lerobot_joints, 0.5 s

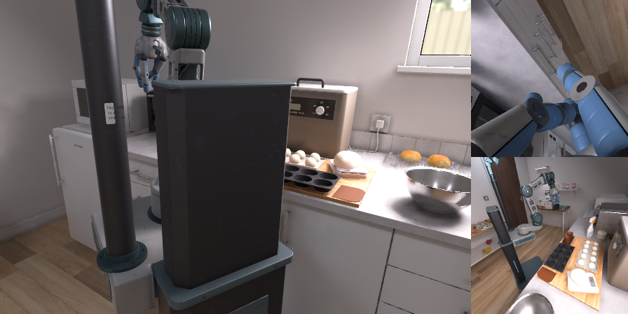R joints 27 -21 -21 97 -21 88 -26, 487 -72 1202, 27 -1 -96, 72 67 19, 0, tips 0 25 143, 25 0 168, 0 35 166, -25 0 167. Torso joints 582. Base. Camera -565 240 1281, 80 -51 -31, -53 -85 2
{"j1.pos": 26.8, "j2.pos": -21.0, "j3.pos": -20.5, "j4.pos": 96.7, "j5.pos": -21.3, "j6.pos": 88.0, "j7.pos": -26.1, "grip.pos": 0, "thumb_x.pos": 0.0, "thumb_y.pos": 24.5, "thumb_z.pos": 143.3, "index_x.pos": 25.0, "index_y.pos": 0.0, "index_z.pos": 167.5, "middle_x.pos": 0.0, "middle_y.pos": 34.6, "middle_z.pos": 166.0, "ring_x.pos": -25.0, "ring_y.pos": 0.0, "ring_z.pos": 167.5, "t1.pos": 581.6, "forward.pos": 0.0, "left.pos": 0.0, "turn_left.pos": 0.0}

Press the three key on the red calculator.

{"j1.pos": 27.0, "j2.pos": -21.2, "j3.pos": -20.6, "j4.pos": 96.8, "j5.pos": -21.3, "j6.pos": 87.9, "j7.pos": -26.1, "grip.pos": 0, "thumb_x.pos": 0.0, "thumb_y.pos": 26.7, "thumb_z.pos": 141.4, "index_x.pos": 25.4, "index_y.pos": 0.0, "index_z.pos": 167.8, "middle_x.pos": 0.0, "middle_y.pos": 31.9, "middle_z.pos": 165.8, "ring_x.pos": -25.4, "ring_y.pos": 0.0, "ring_z.pos": 167.8, "t1.pos": 581.6, "forward.pos": 51.3, "left.pos": -8.1, "turn_left.pos": -18.5}
